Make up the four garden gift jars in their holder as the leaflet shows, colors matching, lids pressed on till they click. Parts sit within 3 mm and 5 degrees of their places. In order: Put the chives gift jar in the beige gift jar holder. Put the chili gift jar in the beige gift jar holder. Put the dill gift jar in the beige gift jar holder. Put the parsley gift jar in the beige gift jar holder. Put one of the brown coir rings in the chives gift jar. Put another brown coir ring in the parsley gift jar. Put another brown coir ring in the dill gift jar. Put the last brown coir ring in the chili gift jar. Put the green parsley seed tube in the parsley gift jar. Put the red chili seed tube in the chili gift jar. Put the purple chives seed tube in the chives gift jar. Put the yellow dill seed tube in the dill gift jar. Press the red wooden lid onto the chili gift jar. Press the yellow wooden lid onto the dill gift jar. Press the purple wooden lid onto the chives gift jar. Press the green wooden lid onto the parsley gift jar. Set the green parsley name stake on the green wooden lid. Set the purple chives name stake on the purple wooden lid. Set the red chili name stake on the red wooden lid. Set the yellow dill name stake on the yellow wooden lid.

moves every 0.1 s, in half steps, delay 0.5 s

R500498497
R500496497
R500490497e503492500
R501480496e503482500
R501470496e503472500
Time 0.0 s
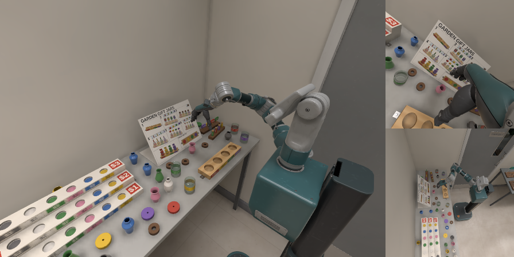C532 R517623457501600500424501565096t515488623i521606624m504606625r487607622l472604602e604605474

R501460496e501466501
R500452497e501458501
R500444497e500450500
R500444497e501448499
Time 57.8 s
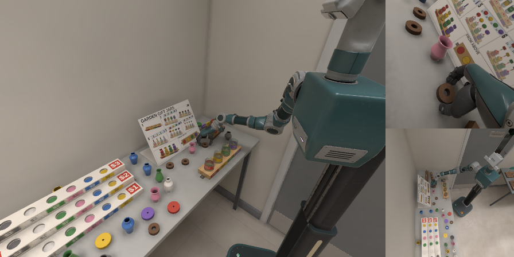C532 R529693507500600500400500502054t515513624i524582626m506581625r490540567l478539560e615623460

Rt500504500i500495500m500495500
Rt500504500i500495500m500495500
Rt500499500i500498500m500495500
Rt501505499i500498499m500499499r500500499l500500499
Rt501511498i499496499m500497499r500500497l501500497
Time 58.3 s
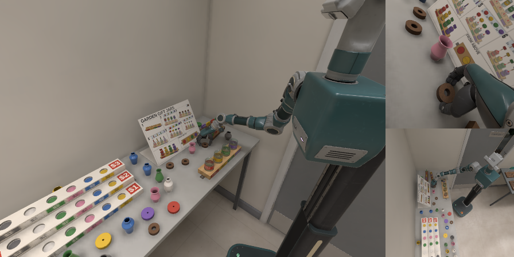C532 R529693507500600500400500502047t515516624i524578626m506578625r490540567l478539560e615623460

Rt501517497i499494499m500496498
Rt501515497m500494498r500500497l501501497
R503488497i499492499m500493498r500500497l501500497
R505470496t501514498i499491499r500500497
R517452495r500500497l500500498
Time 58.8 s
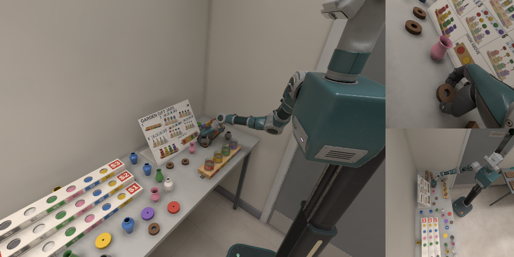C532 R529693507500600500400500502042t515516625i524574625m506573625r490540566l478539560e615623460

R538442488
R562440482r500500497l500500498
R579442479e584484488
R589446476r500501498l500501498
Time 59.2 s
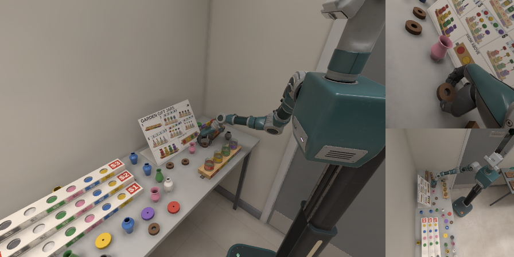C532 R529692507500600500400500502040t515519624i524575625m506574625r490540563l479540556e616623460

R592450473
R592450473
R592450473499500498500r499501499l500501499
R591454475
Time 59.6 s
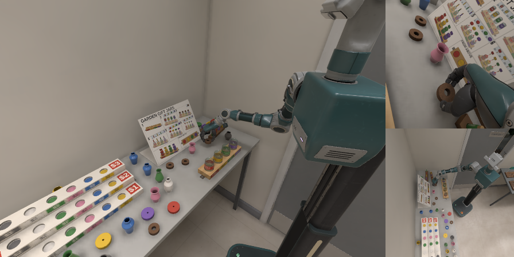C532 R536682505500600500400500502040t515519624i524574626m506573625r490540560l479540554e626620461

R587460476
R575478478r500501499
R551502484
R529520491
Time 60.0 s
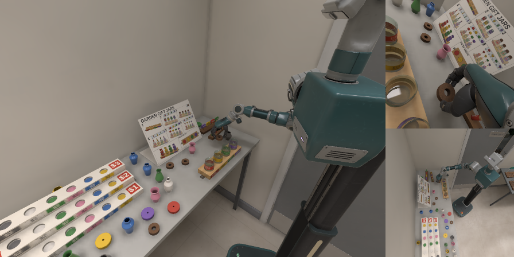C532 R553671500499600500400499502040t515519624i524574626m506573625r491541558l479540552e645616456

R511528496
R501524497
hold
hold
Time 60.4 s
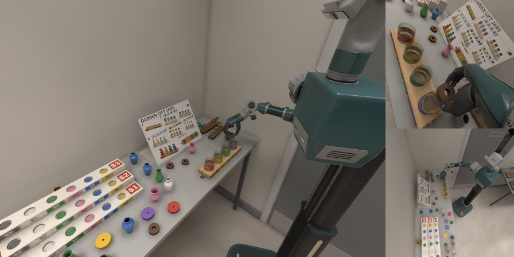C532 R571664496500600500400500502040t515519624i524574626m506573625r490542557l478541551e659610448

hold
hold
R499500498
R497500499
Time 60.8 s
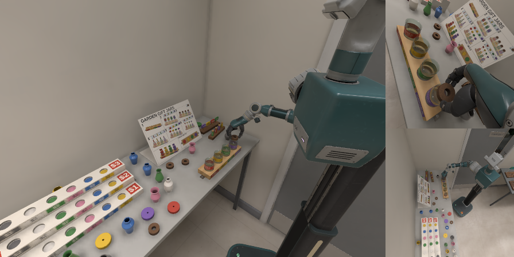C532 R575668495500600500400500502040t515519624i524574626m506573625r490542556l478541551e661611445

R497502499
hold
R497500499
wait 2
R499504496498500501500
R501510496496500501500
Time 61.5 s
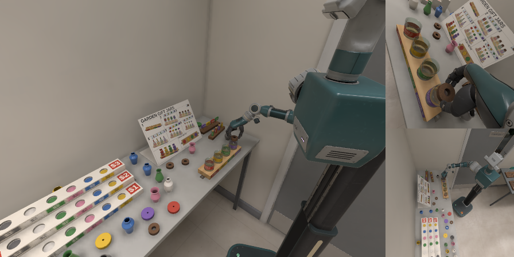C532 R574669495500600500400500502040t515519624i524574626m506573625r490542556l478541551e661611445

R501512496
R499510498
R499508498
R499508498
hold
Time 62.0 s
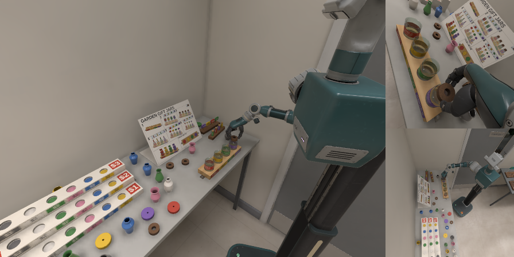C532 R574669495500600499400500502040t515519624i524574626m506573625r490542556l478541551e661611445

hold
hold
Rt500507499i500496499m500497499
Rt500499500i500499500m500499500
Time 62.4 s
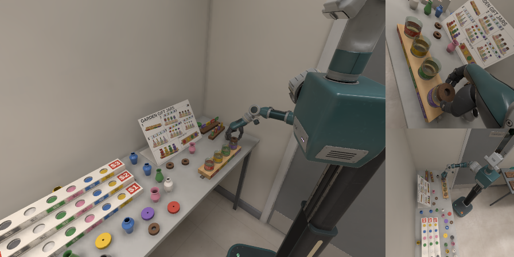C532 R574671495500600498400500502040t515519624i524574626m506573625r490542556l478541551e660612445

Ri500501500m500501500
Rt500499500i500502500m500502500
Rt500499500i500503500m500503500
Rt500498500i500503500m500503500
Rt500496500i500505500m500505500r500500503l500500502
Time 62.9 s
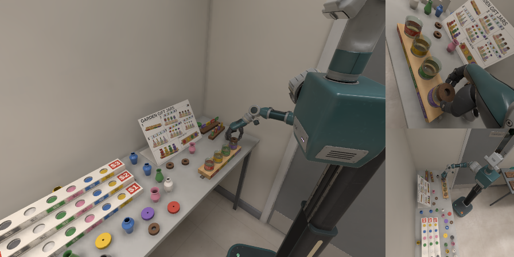C532 R574672495500600498400500502041t515518624i524574626m506574625r490542556l478541551e660612445

Rr500499504l500499503
Rr500497505l501498506
Rr500499505
R495488497r500500504l500500503
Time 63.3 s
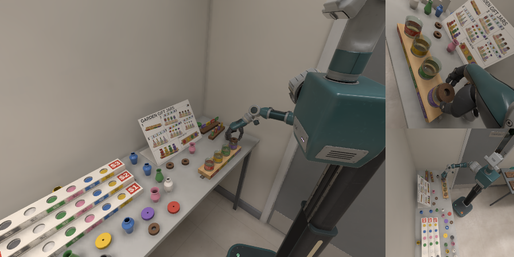C532 R574672495500600498400500502045t515516624i524577626m506576625r490542556l478541551e660612445

R492470494r500501503l500500502
R475462487r500500502l500500502
R449474479r500500502
R420490467
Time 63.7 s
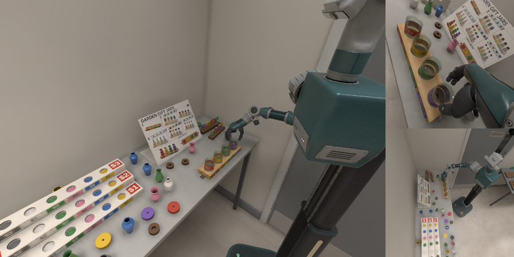C532 R574672495500600498400500502053t515513624i524581626m506581625r490540561l479540556e660612445

R401502458
R393510454e433540515
R391512453503500501500e423544510
R391512453
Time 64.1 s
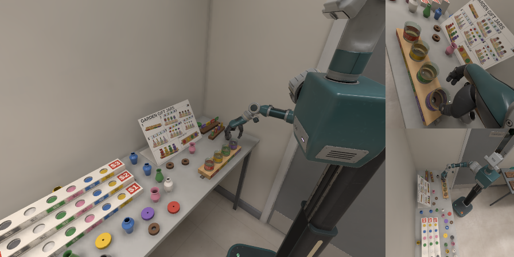C532 R571667493500600498400500502053t515513624i524581626m506581625r490540565l478539559e660611446

R391512453
R392514453
R392516452
R392514453
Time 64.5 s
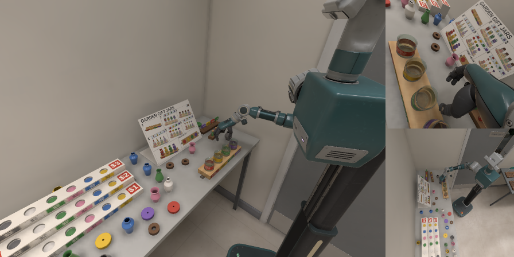C532 R552668486500600498400500502053t515513624i524581626m506581625r490541566l478539559e650616450

R392514453e400530482
R394514452502500499500
R396516451
R411522459503500501500
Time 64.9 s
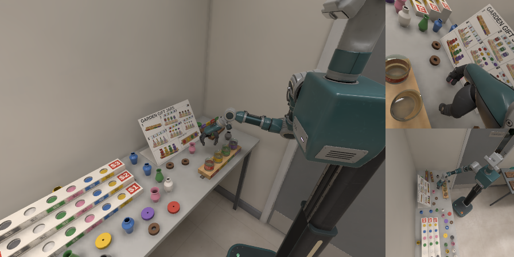C532 R530671477500600499400500502053t515513624i524581626m506581625r490541566l478539559e633624451

R438538471
R468544485
R489540493
R499526496
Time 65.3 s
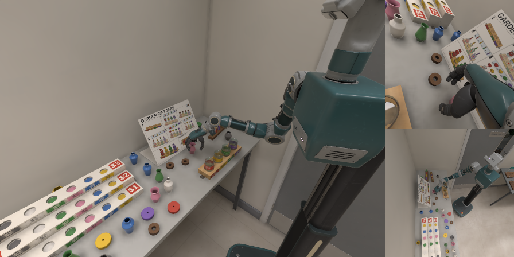C532 R508674468501600500400501502053t515513624i524581626m506581625r490541566l478539559e613630449

hold
hold
hold
hold
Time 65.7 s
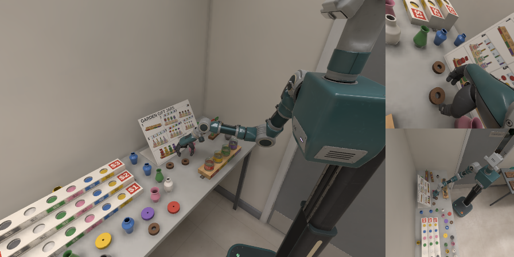C532 R496682463501600500400501502053t515513624i524581626m506581625r490541566l478539559e600632445

hold
hold
R504498499
hold
R503498497
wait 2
R501520497m500501500
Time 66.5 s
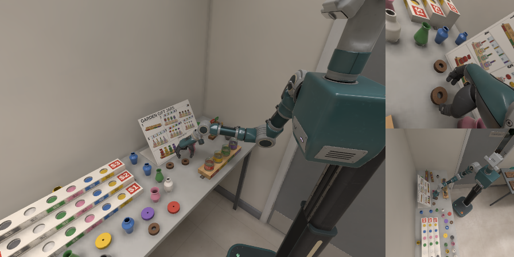C532 R496684463500600500400500502053t515513624i524581626m506581625r490541566l478539559e600632444

R501540497
R503548497
R501534497
R501518497
hold
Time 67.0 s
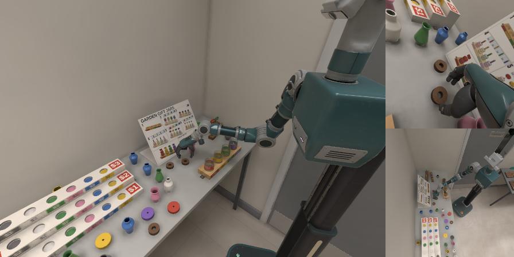C532 R497684463500600500400500502053t515513624i524581626m506581625r490541566l478539559e600632444

R502500499
hold
hold
R501498497t500505500i500495500m500495500
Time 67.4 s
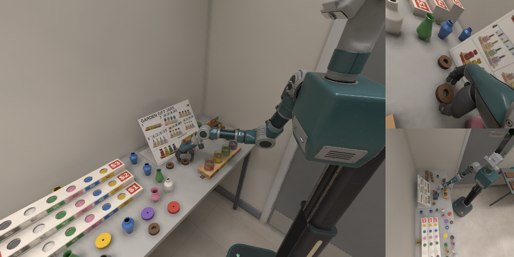C532 R497692463500600500400500502054t515513624i524581626m506582625r490541566l478539559e599633442

hold
Rt500505500i500495500m500495500
Rt500504500i500494500m500495500
Rt500504500i500494500m500495500
Rt500499500i500499500m500495500
Rt501505499i499498499m500499499
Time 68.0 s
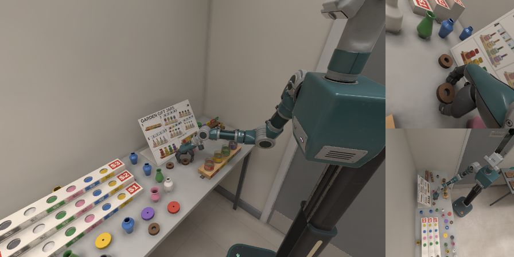C532 R497693463500600500400500502052t515513624i524580626m506581625r490541566l478539559e599633442

Rt501512498i499495499m500498499r500500497l501500498
Rt501517497i499493498m500496498
Rt501515498i499493499m500494499r500500497l501500497
R504488499i499491498m500493498r500500497
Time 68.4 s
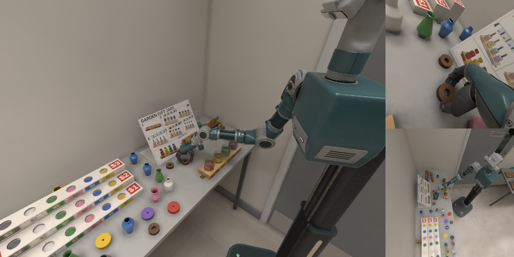C532 R497693463500600500400500502042t515517625i524574626m506574625r490541566l478539559e599633442

R506468498i499491499l500500498
R520450504r500500497l500500498
R545442509
R573444517500498500500t501515497r500501497l500501498e569494520
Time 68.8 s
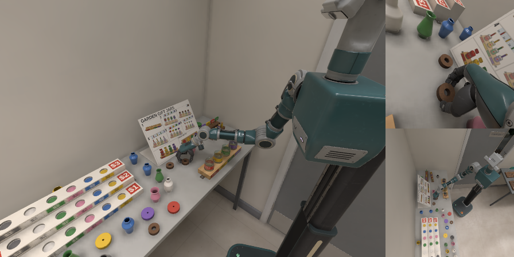C532 R497693463500600500400500502040t515519624i524574625m506574625r490541564l479539558e599633442

R590448519500496500500
R599450521500496500500r500501498l500501498
R602452522499496498500
R602454524499494498500r499501498l500501498
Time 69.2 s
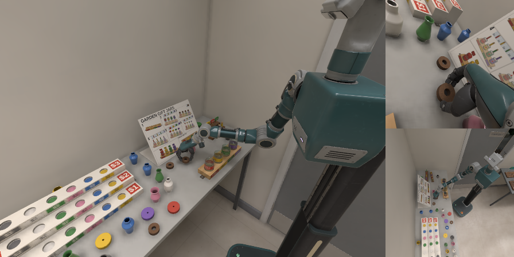C532 R498688463500600500400500502040t515519624i524573626m506574625r490540561l479540555e601633443

R602454524
R604458523500496500500e594458512
R606464523500496500500e593456502
R606470523499496498500e591452496
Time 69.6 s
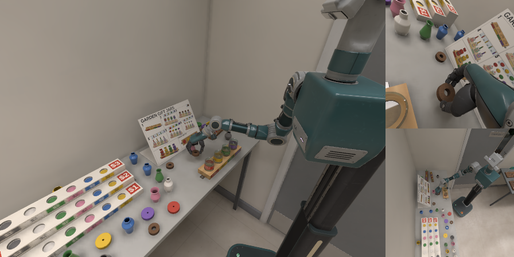C532 R514677467500600501400500500040t515519624i524573626m506574625r490541558l479541553e618630448

R604472523499496498500e585450492
R589486522500496500500
R566508515
R538524509499498498500
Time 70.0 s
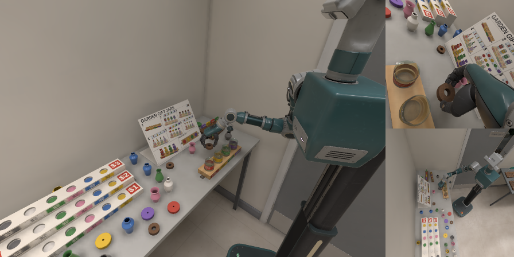C532 R535668472500600501400500497040t515519624i524573626m506574625r490542556l478542551e637623451

R518530503
R504526499
hold
hold
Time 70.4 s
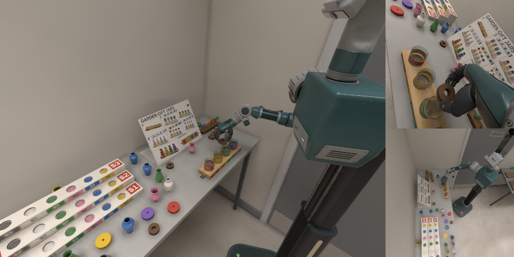C532 R555663477499600501400499494040t515519624i524573626m506574625r490542556l478542551e654614449

hold
R499500498
hold
R499504498498500501500
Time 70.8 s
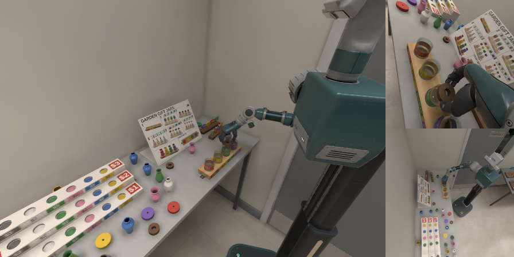C532 R560668478500600500400500493040t515519624i524573626m506574625r490542556l478542551e658612447

R497508499496500501500
R498512501
R497512499498500501500
R499510498
R499510498
R499508498
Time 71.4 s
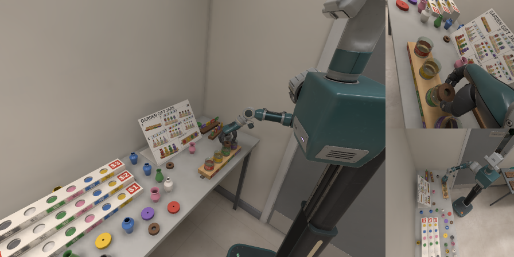C532 R560669478500600500400500493040t515519624i524573626m506574625r490542556l478542551e657613447

hold
hold
hold
hold
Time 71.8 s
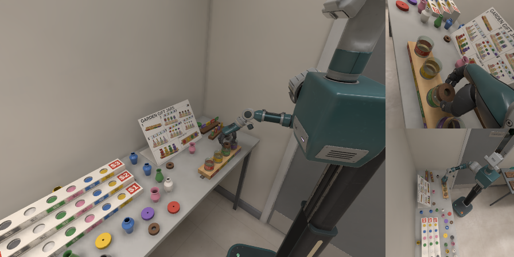C532 R560671478500600498400499493040t515519624i524573626m506574625r490542556l478542551e657613447

hold
R497500499
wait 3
Rt501511498i499494499m500495499r500501500
Rt500504500i500498500m500498500
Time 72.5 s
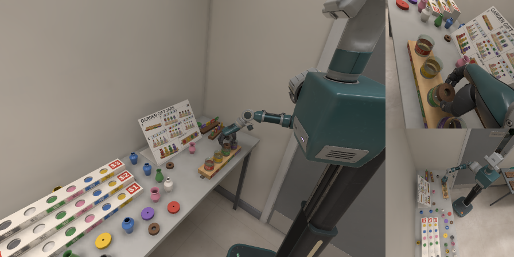C532 R560672479499600498400499493040t515519624i524573626m506574625r490542556l478542551e656614447

Rt500499500i500501500m500501500r500499500
Rt500499500i500501500m500501500r500499500
Rt500499500i500502500m500502500
Rt500498500i500502500m500503500
Rt500495500i500507500m500506500r500500501l500499501
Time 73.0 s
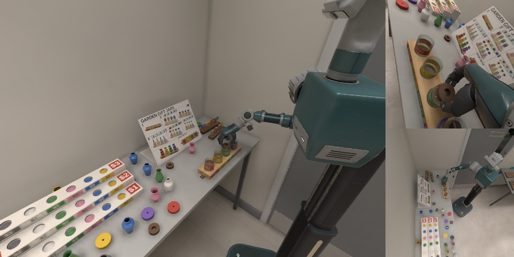C532 R560672479500600498400499493040t515518624i524573626m506574625r490542556l478542551e656614447

Rt500496500i500506500m500504500r500498503
Rr500499506l501498505
Ri500501500r500499504l501499504
R499496496r500500503
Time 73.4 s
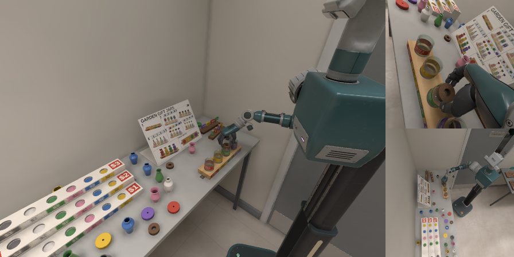C532 R560672479500600498400499493044t515516625i524575626m506576625r490542556l478542551e656614447

R494480496r500500502l500500504
R487464494500498500500t500501500r500500502
R467466488500496500500r500500502l501499503
R441480481500492500500r500500502l500500501
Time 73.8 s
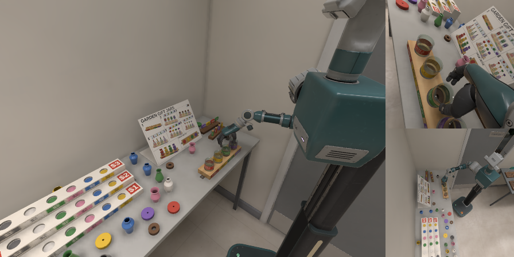C532 R560672479500600498400499493053t515512625i524581626m506580625r490540561l478540554e656614447

R414498475500488500500r500500502l500500501
R399508472502484499500
R391512468502484499500e405534530
R392512465500484500500
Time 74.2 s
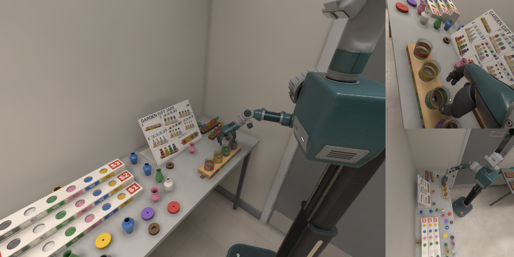C532 R558668478499600498400499492053t515512625i524581626m506580625r490540563l478539558e656613448

R392510465501484502500
R393510467503484501500
R395510466501486502500
R394512465501486502500
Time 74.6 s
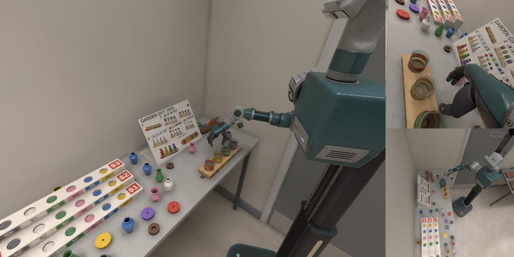C532 R541668473500600499401500484053t515513625i524581626m506580625r490540565l478539560e645617455

R394510465501484502500
R394510465501484502500e386508484
R395510466501484502500e386504478
R395510466503484501500
